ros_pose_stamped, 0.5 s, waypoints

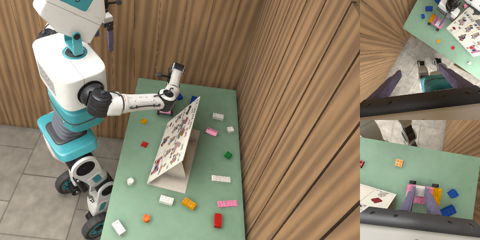R 526 -57 816, -15 15 -98, 66 75 1, 30. L 270 138 1196, 0 0 -100, 0 -100 0, 128. Base. Camera -354 -1126 2182, 47 49 -74, 79 -60 11
right_pose: {position: {x: 0.5256, y: -0.0565, z: 0.8158}, orientation: {x: -0.348, y: -0.931, z: -0.043, w: 0.099}}
right_gripper: {position: 0.0303}
left_pose: {position: {x: 0.2696, y: 0.1382, z: 1.1957}, orientation: {x: 1.000, y: 0.000, z: 0.001, w: 0.001}}
left_gripper: {position: 0.1280}
base: {forward: 0.0000, left: 0.0000, turn_left: 0.000}

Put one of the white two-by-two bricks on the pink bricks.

right_pose: {position: {x: 0.5228, y: -0.0599, z: 0.8093}, orientation: {x: -0.349, y: -0.931, z: -0.034, w: 0.101}}
right_gripper: {position: 0.0209}
left_pose: {position: {x: 0.2720, y: 0.1380, z: 1.1951}, orientation: {x: 1.000, y: 0.000, z: 0.000, w: 0.001}}
